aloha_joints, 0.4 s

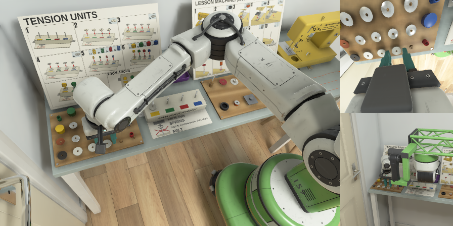R joints 83 89 -105 111 84 -77 116, 741 -299 36, 0 0 -100, -100 -5 0, 34. Torso joints 367. Base. Camera 722 42 704, -26 -49 -83, -95 30 12
[1.447, 1.546, -1.828, 1.929, 1.459, -1.338, 2.024, 0.36, 0.367, 0.000, 0.000, 0.000]

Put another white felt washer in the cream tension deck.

[1.448, 1.537, -1.836, 1.925, 1.447, -1.332, 2.022, 0.36, 0.367, 0.000, 0.000, 0.000]
